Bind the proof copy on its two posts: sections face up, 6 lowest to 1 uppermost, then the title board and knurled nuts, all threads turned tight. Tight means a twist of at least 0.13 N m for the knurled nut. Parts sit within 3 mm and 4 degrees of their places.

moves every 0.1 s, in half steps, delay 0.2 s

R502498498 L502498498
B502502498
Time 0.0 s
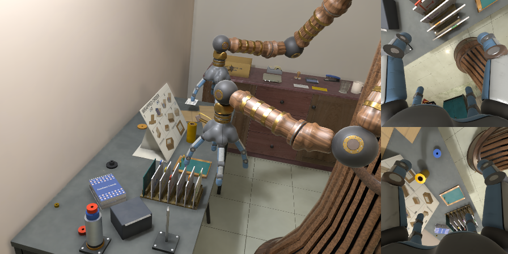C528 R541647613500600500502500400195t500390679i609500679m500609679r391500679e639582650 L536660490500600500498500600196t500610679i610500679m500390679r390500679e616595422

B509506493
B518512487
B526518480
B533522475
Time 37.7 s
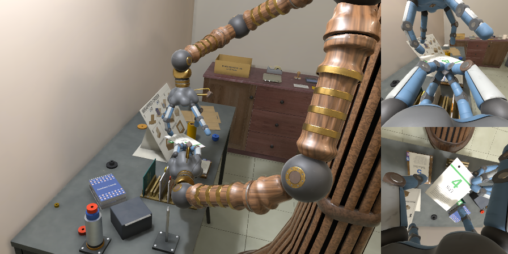C528 R504651538511599488426500433119t500431679i646500657m500569679r357500660e561557625 L508662514501500600573431500005t500512677i511501677m499488677r488500677e575600392

R504498501 L501498504t499483489i474495481r528505480
hold
hold
L502498498
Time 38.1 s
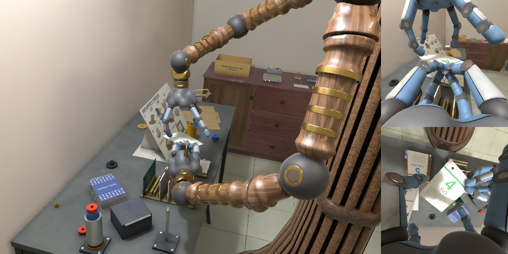C528 R503651537510599488426500433119t500431679i646500657m500569679r357500660e560557624 L506662516499500600571429501005t500512677i511501677m499488677r488500677e575601394

hold
hold
L504498499
hold
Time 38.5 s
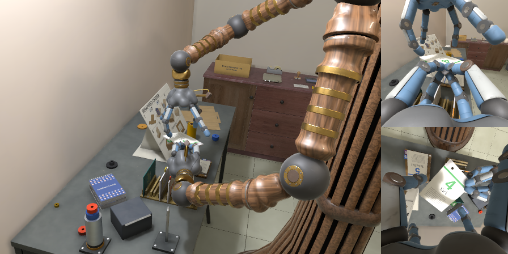C528 R503651537510599488426499433119t500431679i646500657m500569679r357500660e560557624 L506662516499500600571429501005t500512677i511501677m499488677r488500677e575601394

L502498498
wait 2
R502504498498500502500
R504512499496500501500 Li474494481m504525482r528506479
R509522498491498502500
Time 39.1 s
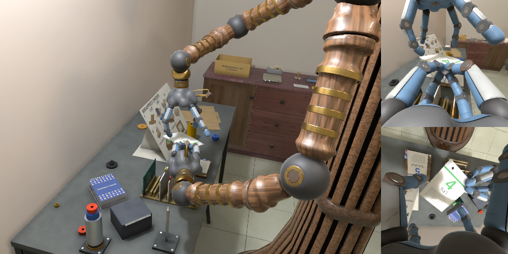C528 R503651537510599488426499433119t500431679i646500657m500569679r357500660e560557624 L507662516499500600571429501005t500512677i511501677m499488677r488500677e575601394

R509528496489498504500
R509532494489500506500
R507532493491500506500t500503500m500497500r497500498
R505524495491500504500t500505500m500495500
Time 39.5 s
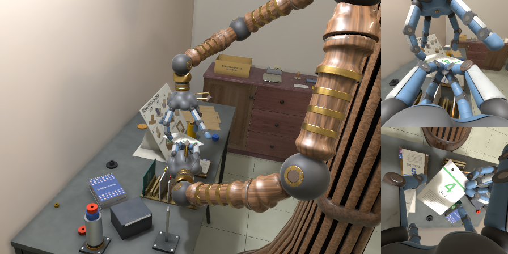C528 R504656536509598482426494432119t500431679i646500657m500569679r357500660e565561624 L506662516499500600571429501005t500512677i511501677m499488677r488500677e575601394

R503514496t500505500m500495500
R502506498498500502500t500505500m500495500
Rt500505500m500495500
Rt500505500m500495500
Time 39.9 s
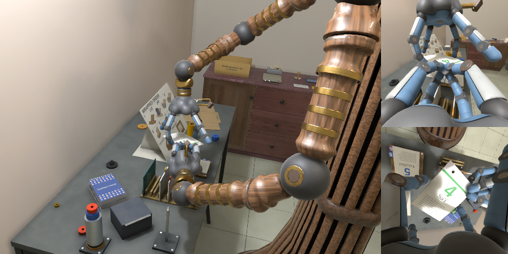C528 R505661535506597477427488433111t500435679i646500658m500566679r355500658e569565624 L507662516499500600571429501005t500512677i511501677m499488677r488500677e575601394

Rt500505500m500495500
Rt500501500m500499500
Rt500503500i498500502m500494499r503500503
Rt500503499i495500504r507500506
Rt500504499i493500506m500493499r508500506
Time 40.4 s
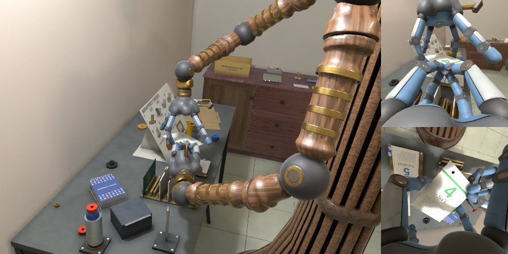C528 R505661534505597476427488433102t500440679i646500658m500562679r354500657e570565625 L507662516499500600571429501005t500512677i511501677m499488677r488500677e575601394

Ri494500505r508500506 Lt499483488m505525482r528507479
Ri493500505r508500506
Rr506500505
Ri496500503r506500504 Lt499483489i474493481
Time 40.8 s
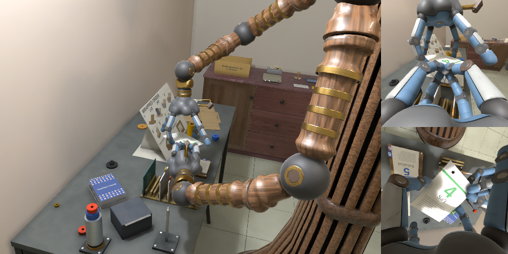C528 R505661534505597476427488433101t500440679i640500663m500561679r362500664e570565624 L507662516499500600571429501005t500513677i511501677m500488677r488500677e575601394

Ri495500503 Lt499487492i480496487m504519488r522503486
Lt500495497i493498496m501507496r508502495
Lt500501500i501500500m500499500r499500500
Ri498500501 Lt500501500i501500500m500499500r499500500
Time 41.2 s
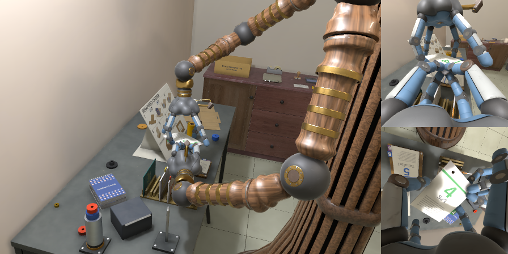C528 R505661534505597476427488433101t500440679i633500668m500561679r370500670e570565624 L507662516499500600571429501005t500513677i512501677m500488677r488500677e575601394

Lt500501500i501499500m501499500r499500500
Lt500501499i501499499m501499499r499501499
hold
hold
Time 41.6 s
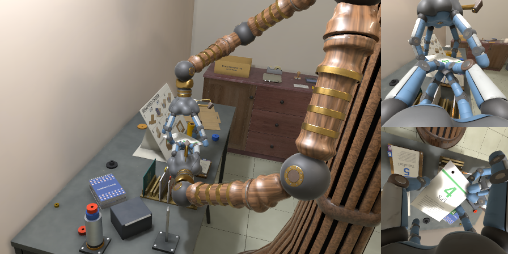C528 R505661534505597476427488433101t500440679i629500670m500560679r371500670e570565624 L507662516499500600571429501009t500515678i514502678m499486677r486499678e575601394

Lt500503500i503499500m501497500r497501500
R506500503 L502498498t500507501i508498501m501492501r492502501
R508500512500502500500 L501498494t500507502i510498502m501492502r491501502
R517498530500512500500 L501498486t500503502i506499502r494500502
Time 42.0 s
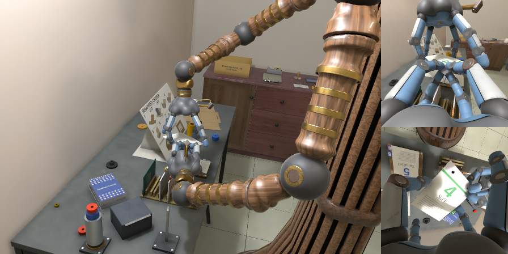C528 R505661534505597476427488433101t500440679i629500670m500560679r371500670e570565624 L507662516499500600571429501012t500517677i515502677m499485676r485499677e575601394

R527498548498526498500e551502532 L501500476500502502500i502500501r498500501
R536498564499554496500e584514539 L494502466498504510500m500499501
R542498576499578496500e615528535 L488504459496508520500
R542498576499588496500e628536521 L480506455492516531500t500501500
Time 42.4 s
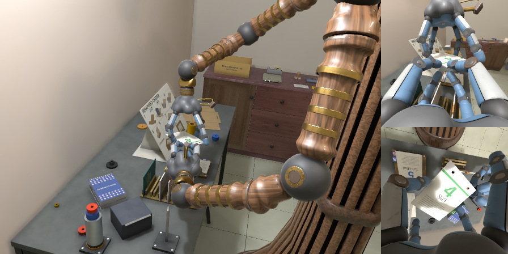C528 R508662540504597475421488440101t500440679i629500670m500560679r371500670e576565629 L506662513500500600571430500025t500522679i523500679m500478678r477500679e575600392

R541500571499592494500e625538506 L476510457490522543500
R536502564500596492500 L468514457488526553500e428476494
R532506553500598492500 L461516460484528558500e422470493
R522520535500600492500 L458518463484530562500e423468495
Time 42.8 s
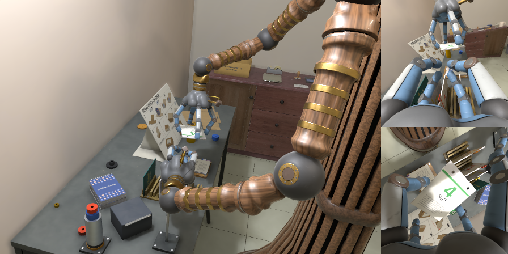C528 R516661557491597476400491500101t500440679i629500670m500560679r371500670e604572634 L502664504509507599585447495026t500523679i523500679m500477679r477500679e568598390

R513538517502602492500 L459522468484530562500e431470499
R507560504502602492500 L458526473484530560500e437472500
R503578496501602494500 L460528478484530560500e443474501
R503592494501600494500 L462534484484530562500e450476504
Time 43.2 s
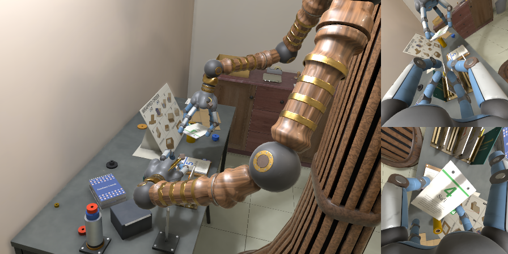C528 R520666566482597485428497569101t500440679i629500670m500560679r370500670e625585623 L494669496524526594597488478027t500523679i523500679m500477679r477500679e552591388

R503596496502596492500 L465538491484528562500e460478506
R503596496501578494500e484536424 L473540501484528560500e471482504
R503592494503556496500e466512477 L482540509484528558500e480488500
R504576499502532498500e462498509 L491532513486522550500e488492498
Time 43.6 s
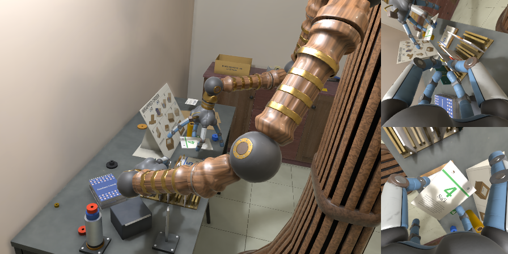C528 R520685566482598499495500600101t500440679i629500670m500560679r370500670e631601598 L485678492527548583585528456027t500523679i523500679m500477679r477500679e542586389

R504556501e468492518 L499522514488516538500
R504534501e479494514 L504514509493510525500
R504516501e489498506 L505506505498504512500
R504504501500500500500
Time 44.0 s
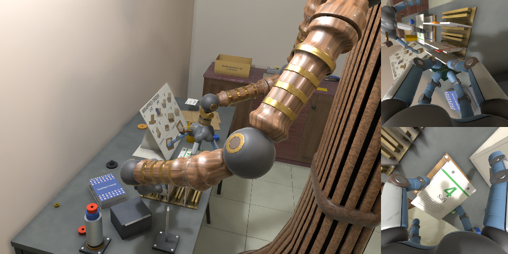C528 R520701566484599505524499597101t500440679i629500670m500560679r370500670e625601597 L482686494520565573561550439027t500523679i523500679m500477679r477500679e539584388

hold
hold
hold
R500498502499500496500 L503502505
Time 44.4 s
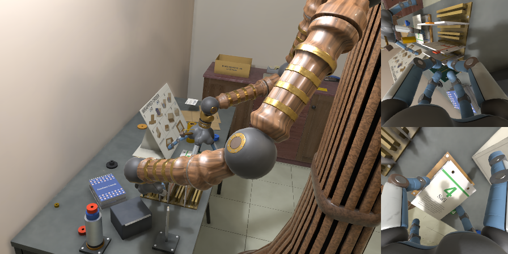C528 R520704566484599505524499597101t500440679i629500670m500560679r370500670e624601598 L482687494518567572557553437027t500523679i523500679m500477679r477500679e539584388

R498496502498500491500 L506508509
L507514516
R502500502 L508518522
R504508501 L509520524498500500500
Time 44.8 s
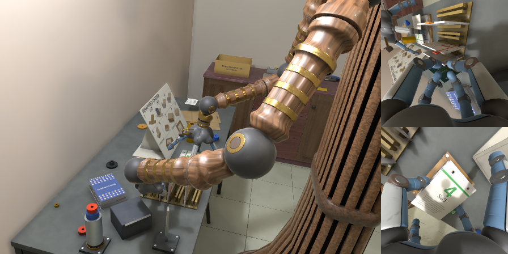C528 R520704566488599504523499597101t500440679i629500670m500560679r370500670e622602597 L483688495518567572557553437027t500523679i523500679m500477679r477500679e539585389

R504514501 L510520522t500497500i498500500m500503500r502500500
R502516500 L509514518t500495500i496500500m500505500r505500500
R502516500 L506510511t500495500i496500500m500505500
R502518498 L503504505t500495500i495500500m500505500r505500500
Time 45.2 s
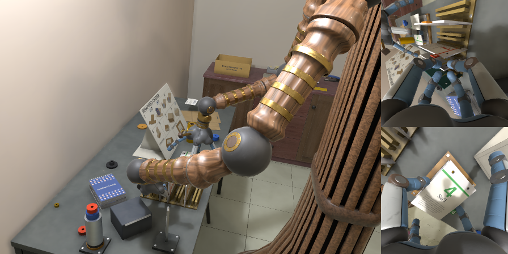C528 R520705566488599504523499597101t500440679i629500670m500560679r370500670e622602596 L484692500518567572558552437025t500522679i522500679m500478679r477500679e539587394

R502518498 Lt500495500i495500500m500505500r505500500
R502516500 Lt500495500i495500500m500505500r505500500
R502514500 Lt500496500i495500500m500505500r505500500
R502508500 L502498500t500495497i494500496m500507496r507500496
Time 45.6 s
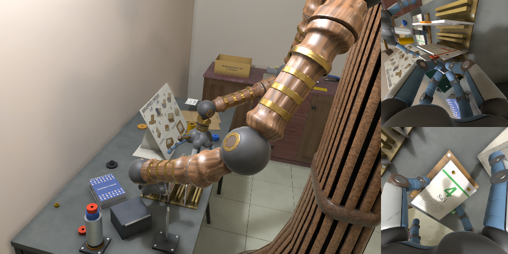C528 R520710566488599504523499597101t500440679i629500670m500560679r370500670e621603594 L485694502518567572558552437013t500516679i517500679m500483679r483500679e539588396

R502504500 Lt500488492i483500489m500518488r518500488
Lt500485489i479500485m500522484r522500484
Lt500487491i482499488m500519487r519501487
Lt500483489i477499484m501524483r524502483
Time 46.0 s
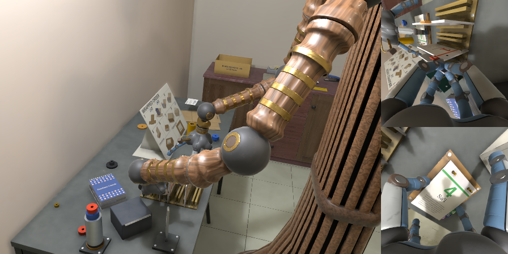C528 R520712566488599504523499597101t500440679i629500670m500560679r370500670e620603593 L484694501518567572558552437006t500513678i514501678m500487678r487500678e539588396

Lt500482489i475499483m501526482r526502482
Lt500481488i474499482m501527481r527502481
hold
Li475498482
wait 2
Rt500502500m500497500 L502490500
Rt500501500m500499500 L502478500
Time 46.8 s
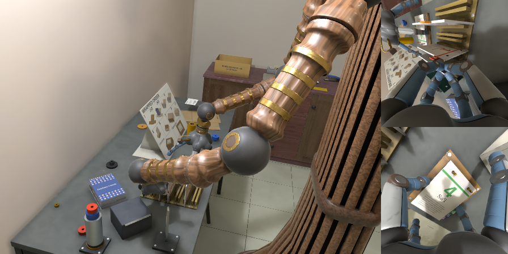C528 R520712566488599504523499597101t500440679i629500670m500560679r370500670e620603593 L484694502518567572558552437004t500512677i512501677m499488677r488499677e539588396

Rt500499500m500501500 L500454498r527504481e491482472
Rt500498500m500502500 L502428500e486470457
Rt500497500m500502500 L502410498e485464450
Rt500497500m500503500 L504402499e485462452
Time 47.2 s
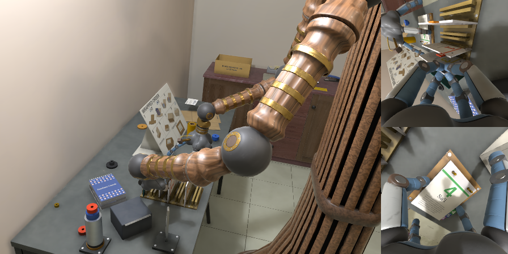C528 R520712566488599504523499597103t500439679i629500670m500562679r370500670e620603593 L484687501518567572558552437004t500512677i512501677m499488677r488499677e538586392

R504490501t500492500i508500495m500508500r492500495 L502406500502500498500e486462458
R504474501t500487500i512500492m500513500r488500492 L502418500e486468469
R502440502i513500491m500512500r488500491 L502444502504498493500
R500408502500498500500i509500493r492500493 L502470502505494487500
